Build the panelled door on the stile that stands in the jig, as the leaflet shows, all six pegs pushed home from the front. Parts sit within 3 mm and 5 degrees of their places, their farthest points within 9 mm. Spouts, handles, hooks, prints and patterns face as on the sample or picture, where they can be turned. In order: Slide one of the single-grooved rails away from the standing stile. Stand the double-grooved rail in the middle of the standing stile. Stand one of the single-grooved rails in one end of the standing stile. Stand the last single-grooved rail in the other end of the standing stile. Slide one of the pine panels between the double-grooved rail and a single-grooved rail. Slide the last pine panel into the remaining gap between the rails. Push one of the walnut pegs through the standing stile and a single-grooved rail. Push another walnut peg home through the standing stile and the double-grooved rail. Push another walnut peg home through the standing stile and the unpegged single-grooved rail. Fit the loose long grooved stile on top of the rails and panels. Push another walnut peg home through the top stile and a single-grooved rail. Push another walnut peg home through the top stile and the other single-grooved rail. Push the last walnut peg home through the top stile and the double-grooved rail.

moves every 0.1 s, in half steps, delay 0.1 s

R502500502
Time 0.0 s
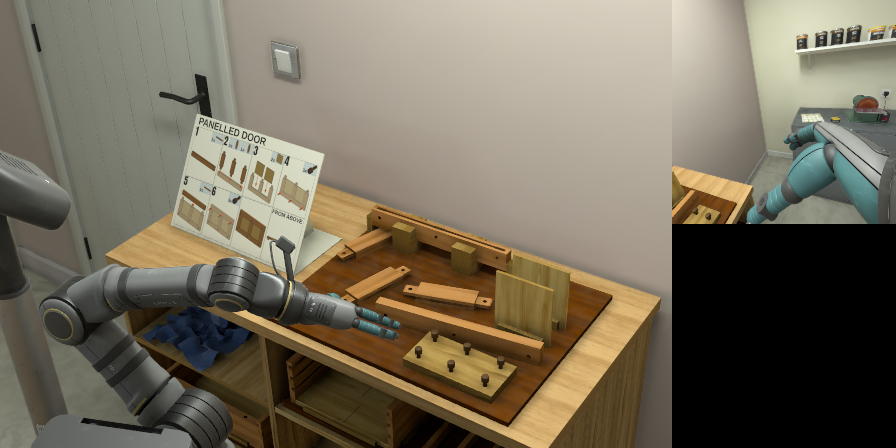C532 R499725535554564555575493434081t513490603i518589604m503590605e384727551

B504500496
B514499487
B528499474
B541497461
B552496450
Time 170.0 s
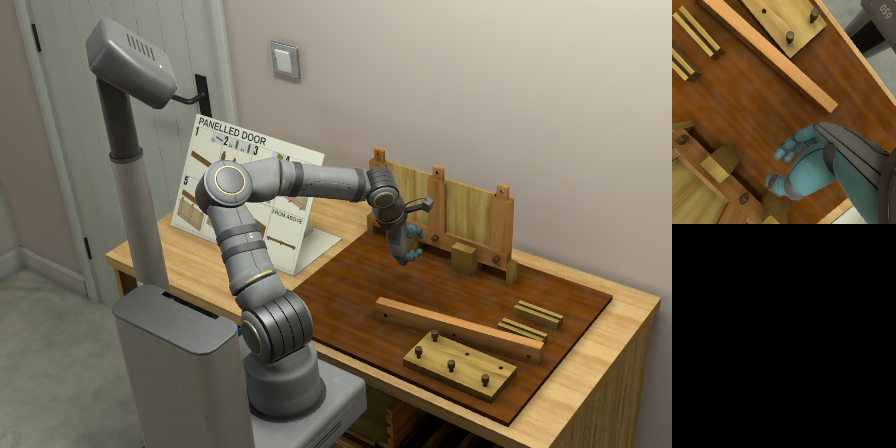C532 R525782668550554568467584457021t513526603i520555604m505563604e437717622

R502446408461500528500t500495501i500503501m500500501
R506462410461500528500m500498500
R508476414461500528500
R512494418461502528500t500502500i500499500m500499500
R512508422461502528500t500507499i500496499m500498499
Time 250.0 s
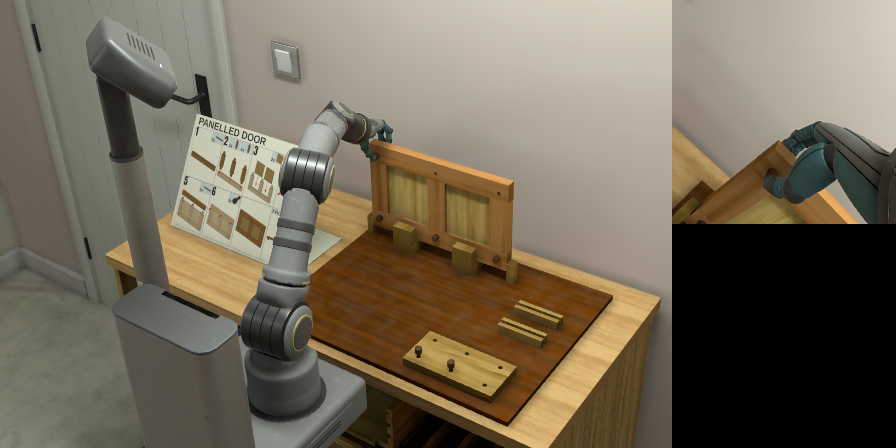C532 R508757723518595524559470575029t513520604i520561605m505561604e476708613

Rt502530489m499485495
Rt501519494i499491498m499491497
Rt500503500i499498500m500498500
Rt500499500i499501500m500501500
Rt500499500i500501500m500501500
Rt500499500i500502500m500502500
Rt500498500i500502500m500502500
Rt500492500i500507500m500507500
Rt500492500i500506500m500506500
Rt500495500i500503500m500503500
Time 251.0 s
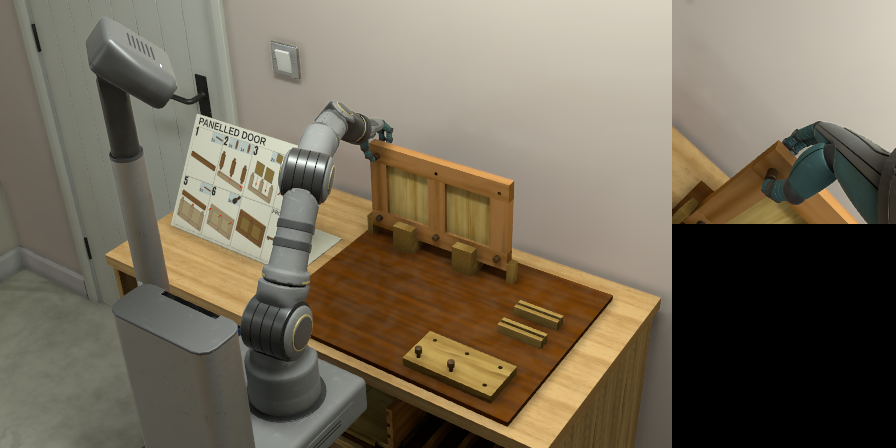C532 R508757723518595524559470575038t513515604i520565605m505566605e475708613

Rm500499500
Ri500499500
Rm500499500
R502496498
R502492498
R502480498
R500460500
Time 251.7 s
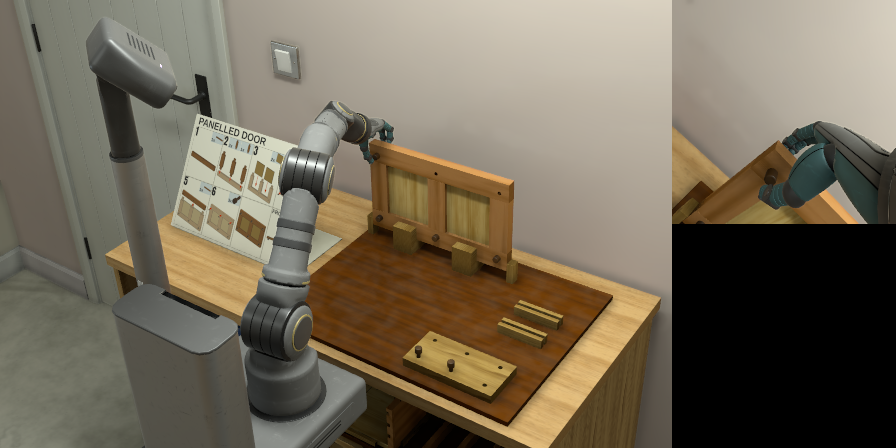C532 R508756723518595524559470575046t513510604i520568605m505568605e475707613

R503444486500504500500t500501500i500499500m500499500
R512442456500516504500
R520458421500528506500t500502500
R527486393500538508500t500507500i500497500m500497500
R527510379498544510500t500501500i501500500m501500500
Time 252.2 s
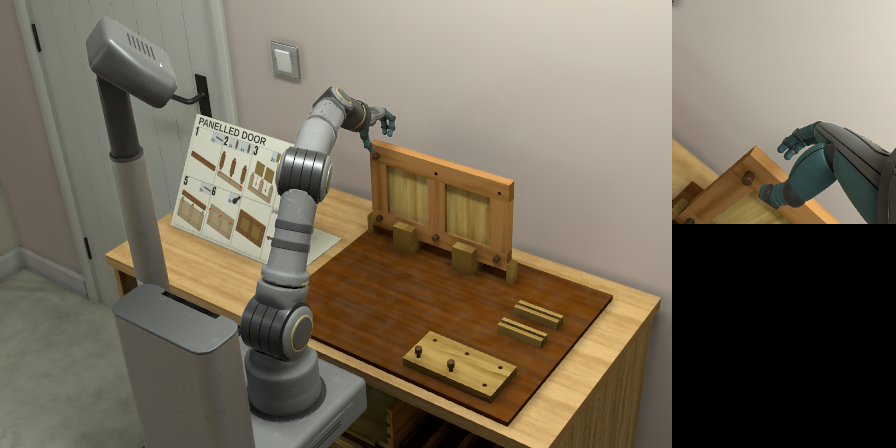C532 R509747717518596523565471570044t513511604i520568605m505567605e474704608

R530524373498546510500t500507500i500496500m500497500
R530528371498546510500t499500500i500499500m500499500
R532530371498546510500t500503500i500498500m500498500
R532532371497546512500t500499500i500499500
R532536373497546512500t500502500i500498500m500499500
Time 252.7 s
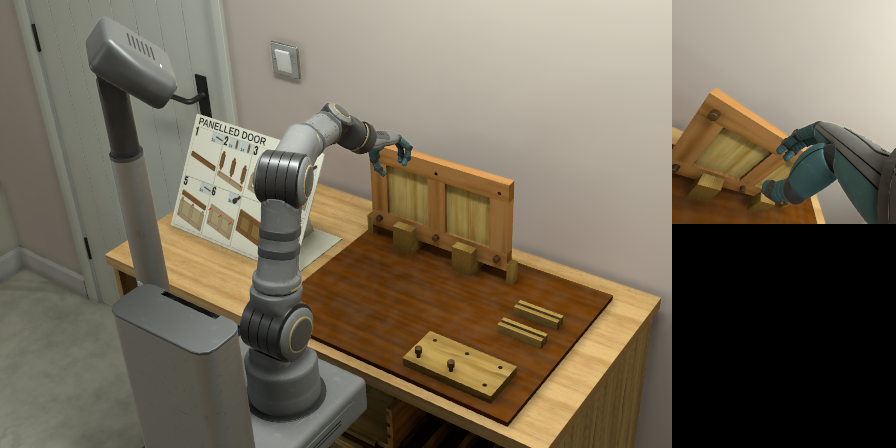C532 R515751690518597517586476545037t513516604i520565605m505565605e466697593

R532538373498544510500t500500501
R530542375498544510500t500503500i500498500m500498500
R530546377496544510500t501509498i500495499m500495499
R529548379496542510500t500501500i500499500m500500501
R529552381498542510500t500504500i500497500m500498500
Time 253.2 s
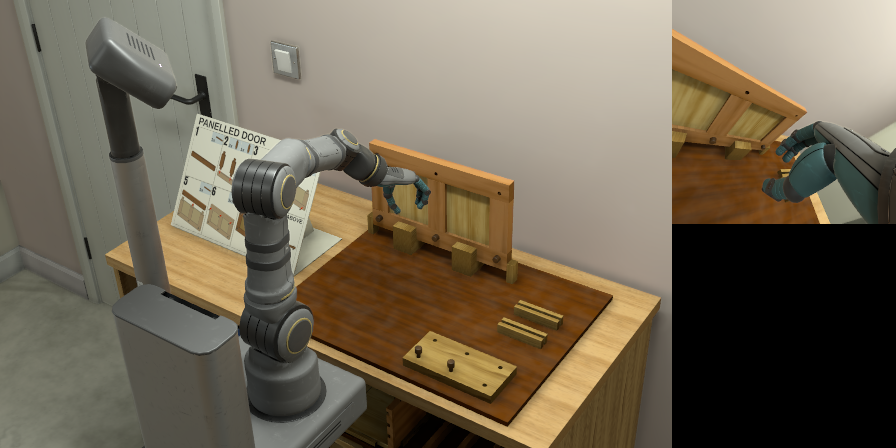C532 R521759663515598510597483515030t513519604i520562605m505562605e460695583

R529554381498542510500t499497501i500500501
R529558383498540510500t500502500i500499500
R529560383498540510500t500498500m500498500
R529562385498538510500t499500500i500498500m500498500
R527564385498538508500t500499500
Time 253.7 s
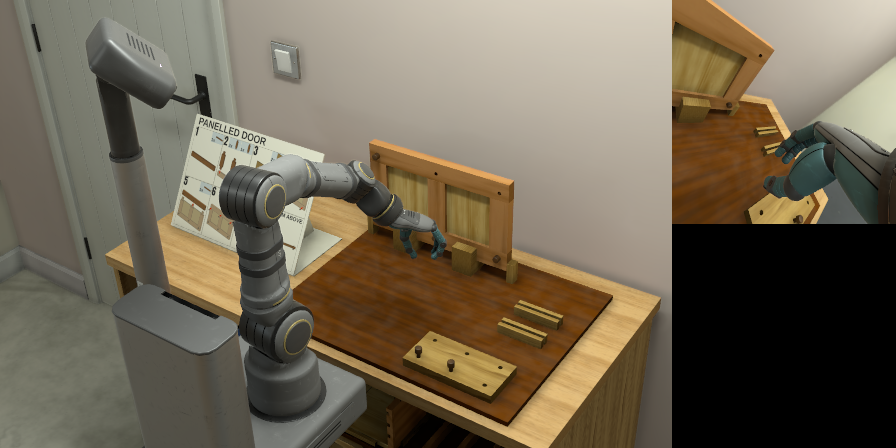C532 R527771638510599505598490485027t513521604i520560605m505560605e456695577

R527566387498538508500t500501500i500499500m500500501
R527566387498538508500t501506499i500497499m500498499
R527566389498538510500t501500500i500499500m500499500
R527568391498538510500t500505499i500496499m500497499
R524568403498538508500t500499500i500500501m500500501
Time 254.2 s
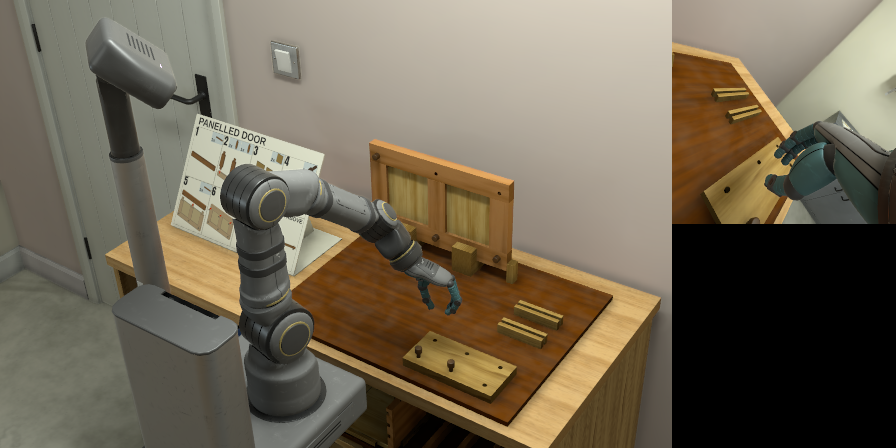C532 R533785613505600502591496458022t513523604i520557605m505558605e457695578

R519564427498532506500t500502500i500499500m500499500
R512550454498524504500t500498500i500501500
R507530480t500499501m500499500
R502512494
R500502500500502500500
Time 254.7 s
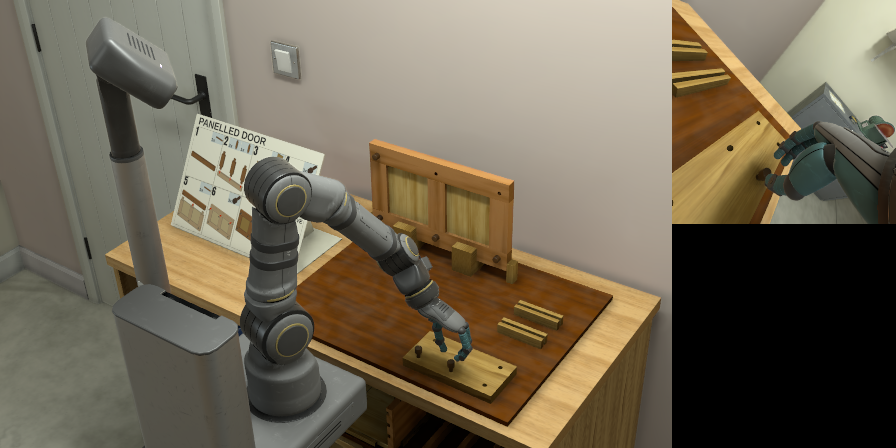C532 R536797598500600500580500440021t513523604i520556605m505557605e466695582

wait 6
R502500502
hold
hold
hold
R502512502
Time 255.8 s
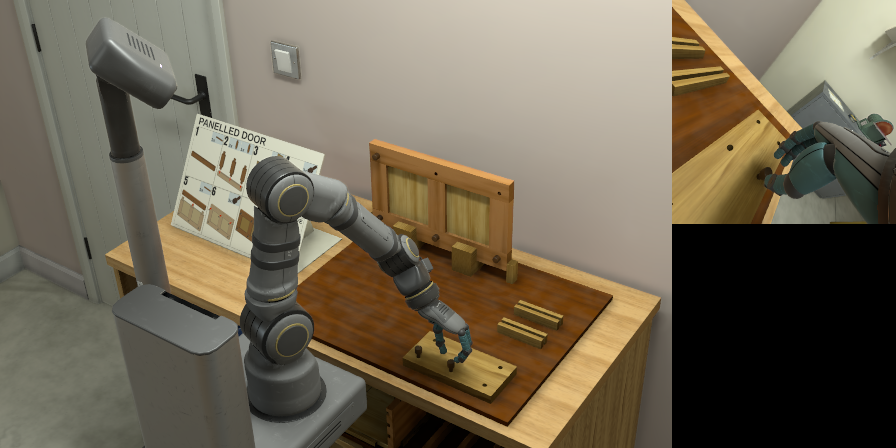C532 R536798598500600500579500439022t513522605i520556605m505556605e467695583

R500522500
R500528500
R500526500
R502518502
R502512500t500504500i500498500m500497500
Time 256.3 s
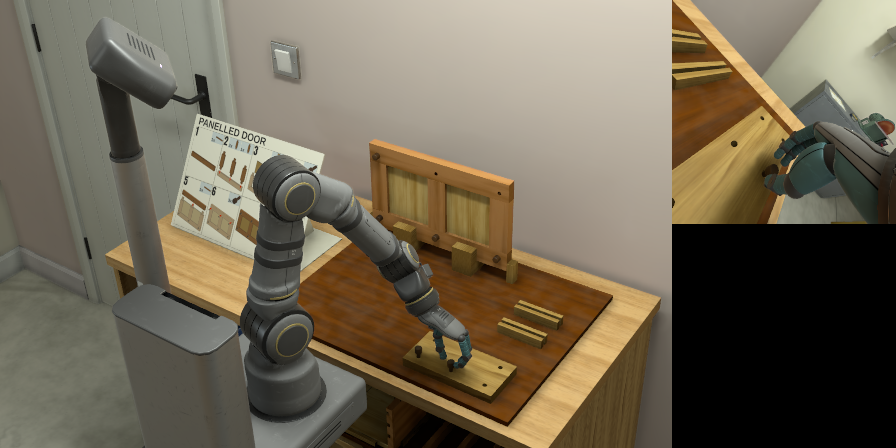C532 R536802598500600500579500439022t513522605i520556605m505556605e469696585

Rt500506500i500496500m500495500
R502504500t500506500m500495500
Rt500506500i500496500m500495500
Rt500506500i500496500m500495500
Rt500501499i500496500m500500499
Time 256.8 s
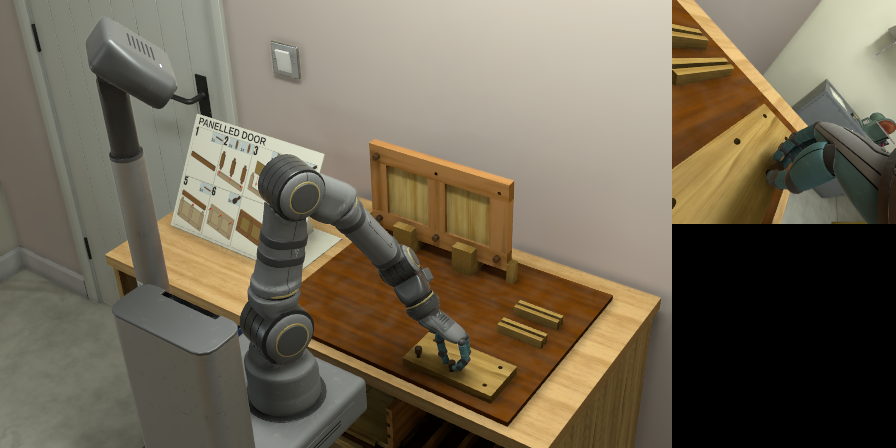C532 R536803598500600500579500439011t513528605i520552605m505551605e471696586

Ri500495500m500500499
Rt500506498i500499500m500497499
R500496500t500512497i499498499m500494499
R500474500t501514496i499498498m500494498
R500448502i499496498
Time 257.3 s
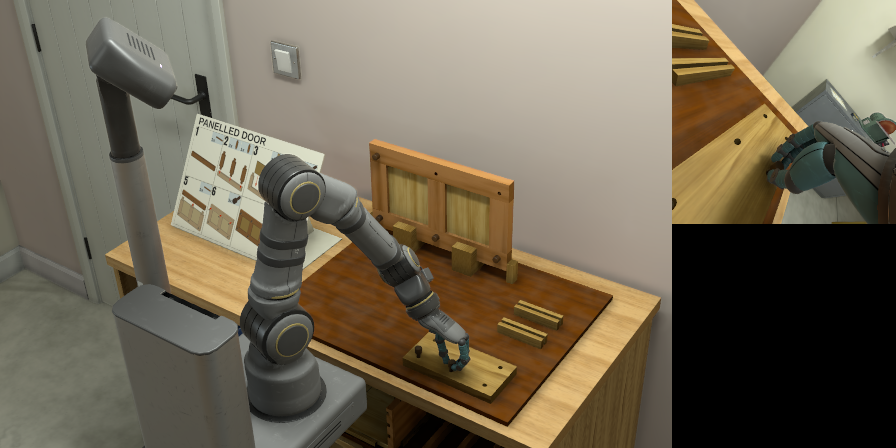C532 R536803598500600500579500439008t513530605i520550606m506550606e471696586

R502414508502498496500t500511497m499493497
R503392518506498490500
R506382534511496478500
R510386546515494471500t501512496i499495498
R511392557518492463500t501513495i499494498m500492497
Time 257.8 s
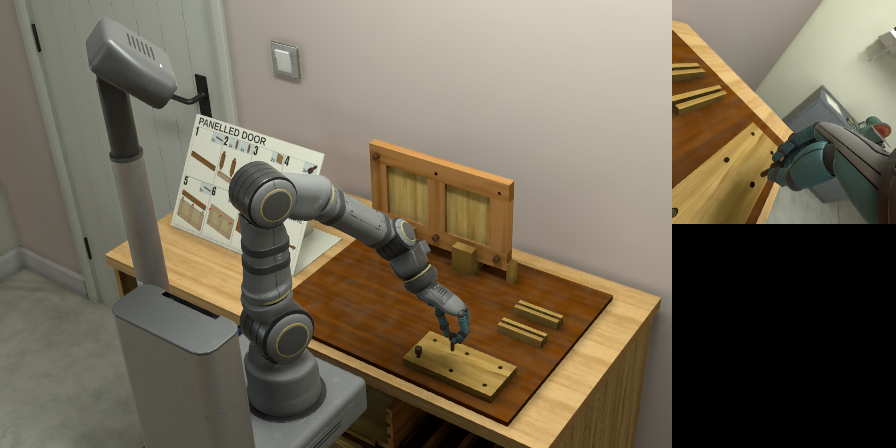C532 R537786601506600503580497440007t513531605i520550605m505550606e458695577

R511396561520492461500t501515495
R511404561520492459500t500510497i499496499m500494498
R513414561520490461500m500493497
R513428559518488461500
R515440559518486461500
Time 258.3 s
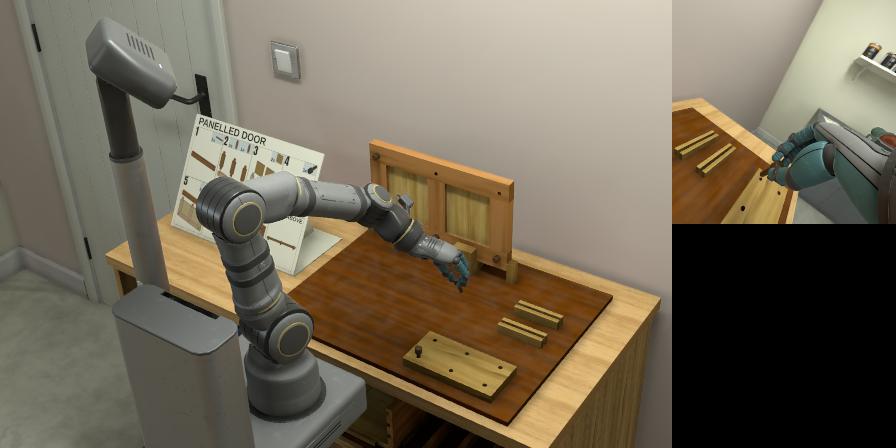C532 R540764614533593518581482443007t514531605i520551605m505550606e447696570

R517454557518486459500
R519464559518484459500
R519476557518482459500
R519486557518482461500
R519494557518482461500
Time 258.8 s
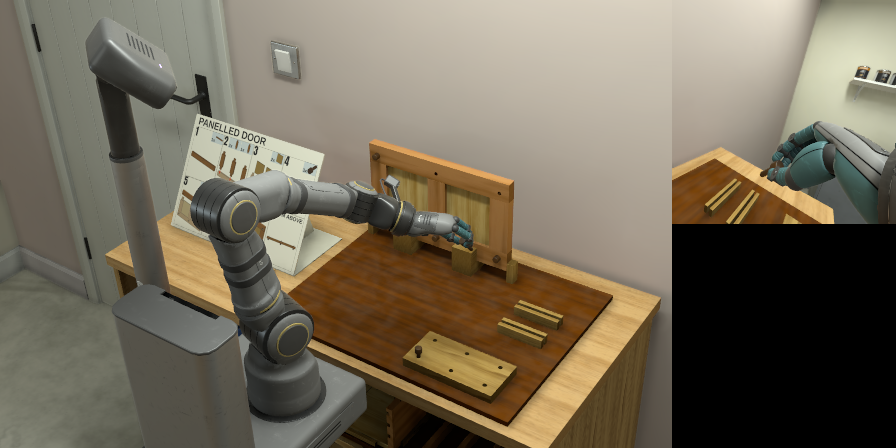C532 R544753627556576534578465449007t514531605i520550605m506550606e446696571

R521502557518482463500t500513495i499494498
R523508557518480463500
R523514559518480463500t500514495m499492496
R523518559518478461500
R525522559520478461500
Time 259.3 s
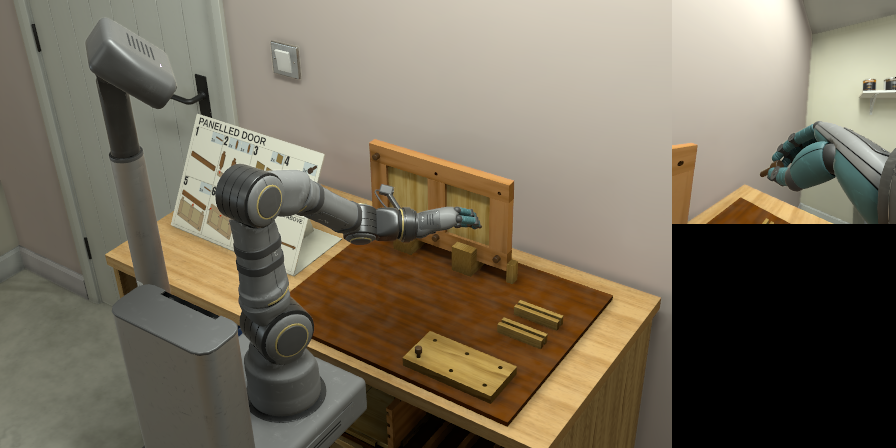C532 R549753639568553550573450454007t514531605i520550605m505550606e457695580

R525522559520478461500i499494498
R525524557520478463500
R526524555520478463500
R526524555520478463500
R527522557520478463500
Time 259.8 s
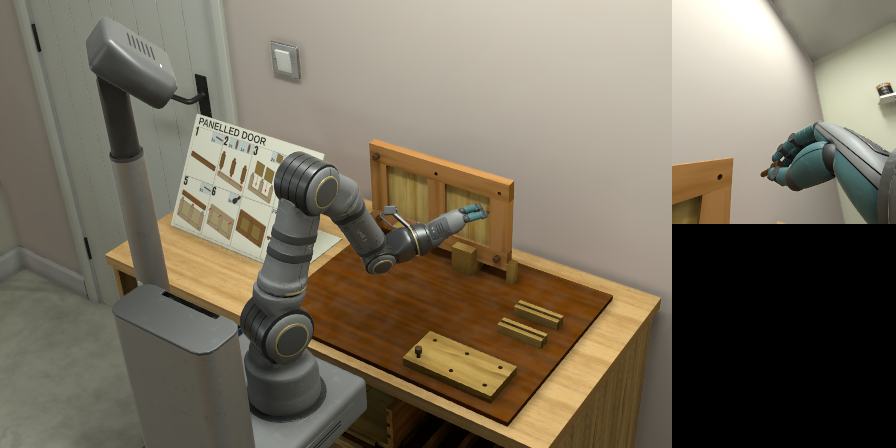C532 R554756652570525567564437457007t514531605i520550605m505550605e479700594

R531520557518478465500
R532516553515482471500
R530512545511486478500
R521506529507492486500t499512496i499495498m500493497
Rt498510497i499496499m500494498
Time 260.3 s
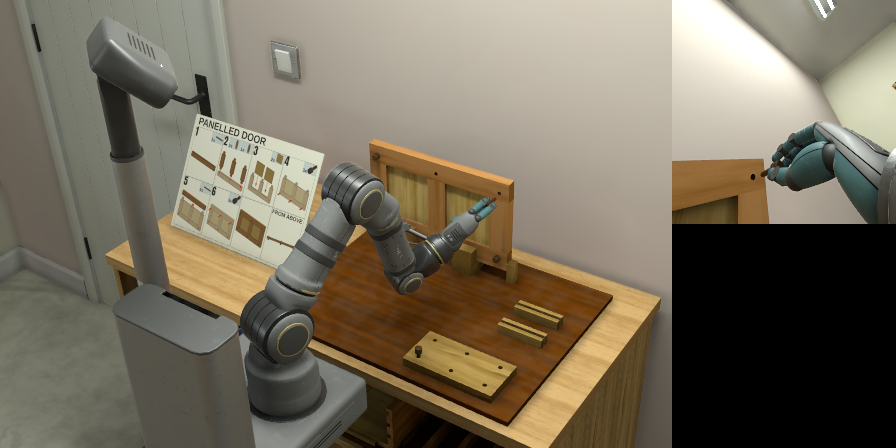C532 R560760664563500578554428457007t514531605i520550605m505550605e496713605

hold
hold
hold
hold
hold
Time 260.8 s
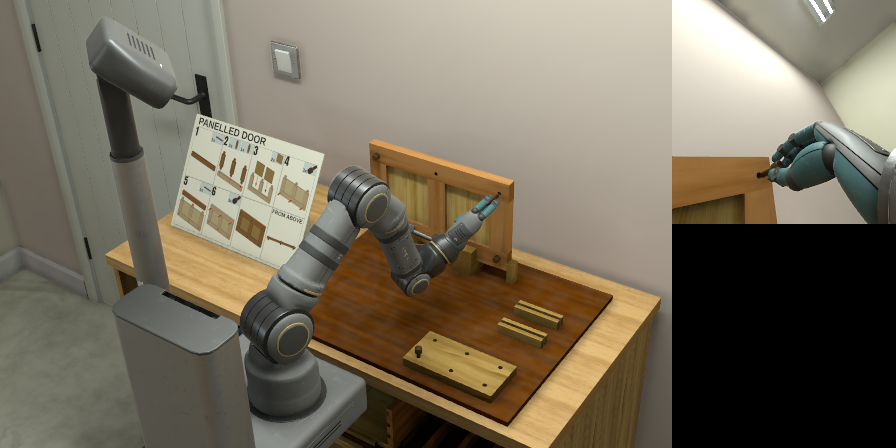C532 R561760666561497579553427457007t513531605i520550605m505550606e497715607

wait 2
R504500504504504498500t500513495i499494498m500492496
R504500510506506496500t500514495
R507500514506506496500
R509500514502504496500
R511500513491502486500
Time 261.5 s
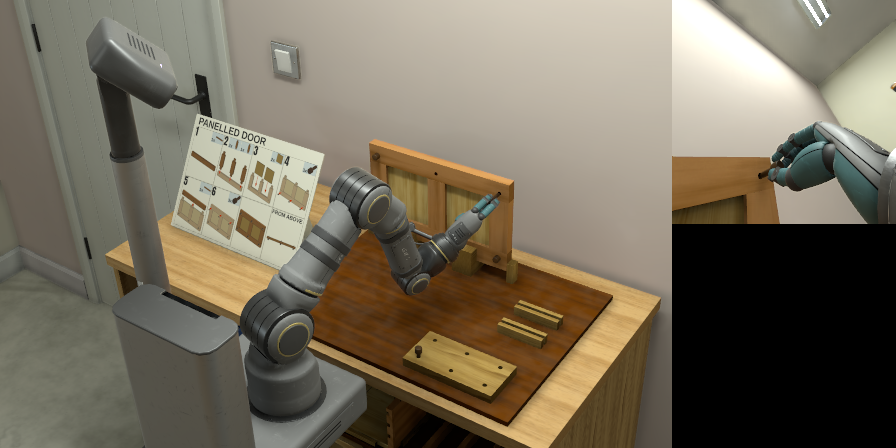C532 R562760668563494577550427453007t513531605i520550605m505550606e498717608

R509500512481502475500
R510500510474500465500
R508500510470500463500
R508500508470500461500
R506500506470502463500
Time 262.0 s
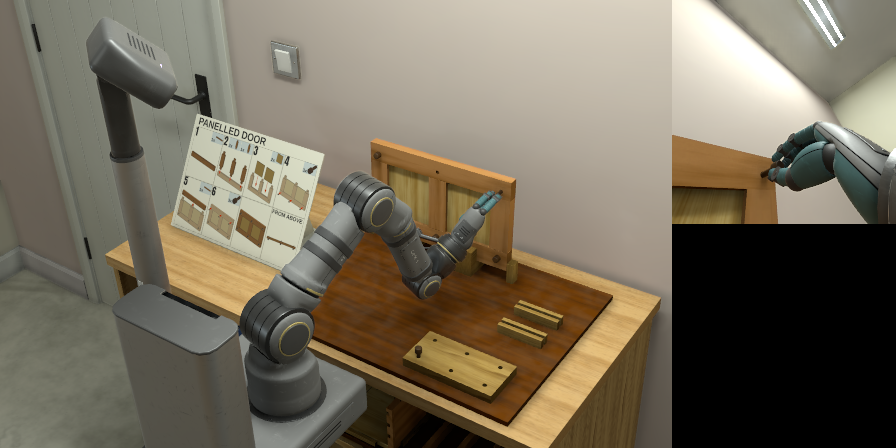C532 R563760670563493577536414463007t513531605i520550605m505550605e500721611

R506500506470502463500t501515495i498494498m500491497
R506500504470502463500t501517494i498493497m500491496
R504500504470500461500t500518493i498492497m500490496
R504500504472500463500t499519492i499491496
R504500504481500473500
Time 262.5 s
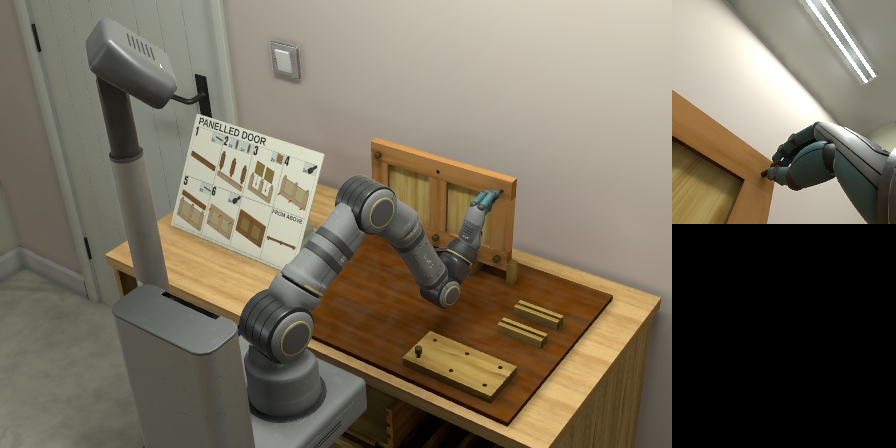C532 R564760671562493578509402484006t515531605i519550605m506549605e500724614

hold
hold
hold
hold
hold
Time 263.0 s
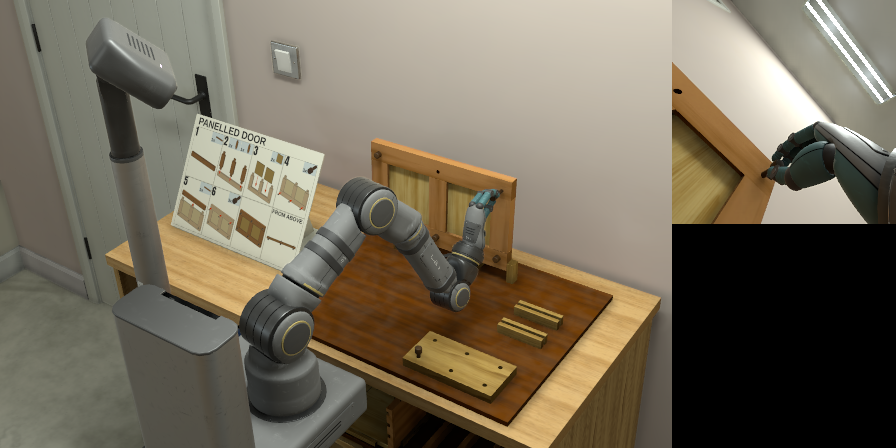C532 R564760671561492579497400492006t515531605i520550605m506549605e501725614

hold
Rt498509497i499495499m499495498
Rt501500500i500499500m500499500
Rt500499500i500501500m500501500
Rt500499500i500502500m501502500
Rt499498500i500502500m500502500
Rt500498500i500503500m500503500
Rt499493500i500506500m500506500
Rt498494500i499505500m500506500
Ri499502500m500504500
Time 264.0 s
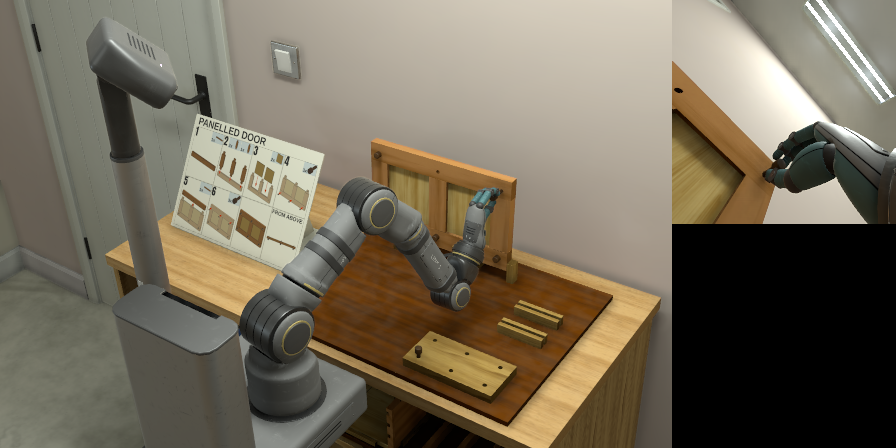C532 R564760671561492579497400492015t515527605i521555605m506554605e501725615

Rt498499499i499499500m499500500
R500500498i500498500
hold
R498500498m500499500
R498498496
R493496488496500502500t500499500i500501500m501500500
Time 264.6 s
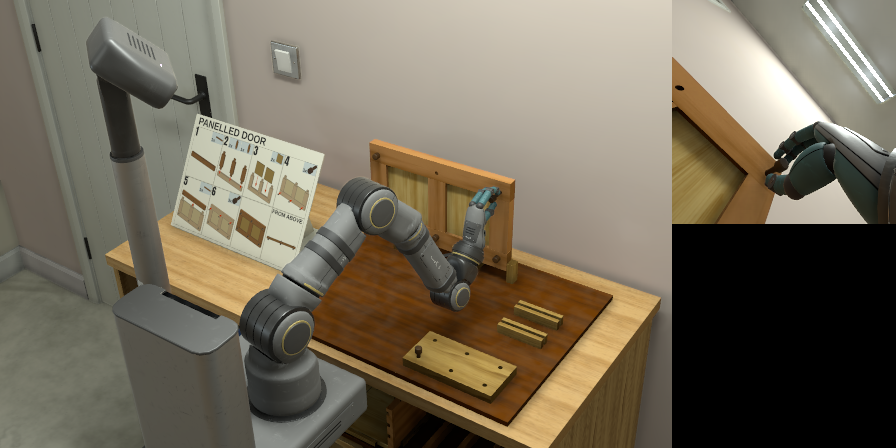C532 R564760671561492579497400492020t513523604i520555605m505556605e501725615

R483492475494498506500m500501500
R481488473485494511500t500497500i500503500m500503500
R489484481477488517500
R500482494469484521500t500496500i500504500m500504500
R508482502463482524500
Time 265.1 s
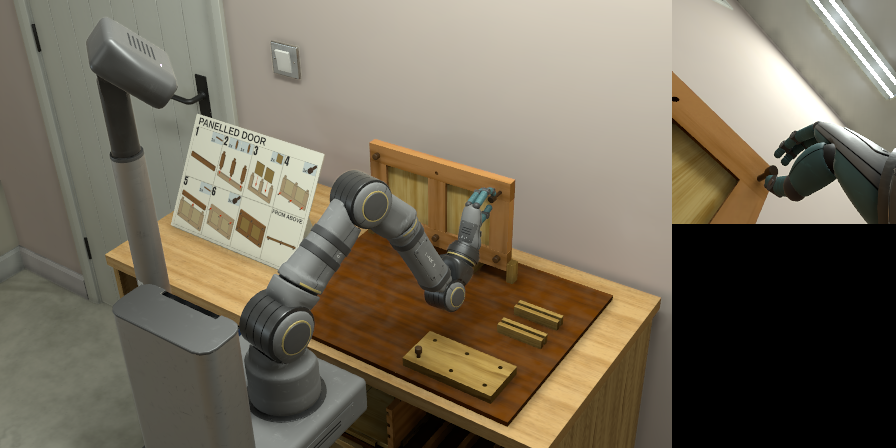C532 R562759667559501581502400499024t513521604i520558605m505558605e497719611

R510482506461482524500t500496500i500504500m500504500
R512482509461484524500
R512482511461486522500t500495500i500504500m500504500
R512482511459488522500
R509480512457490522500t500495500i500504500m500504500
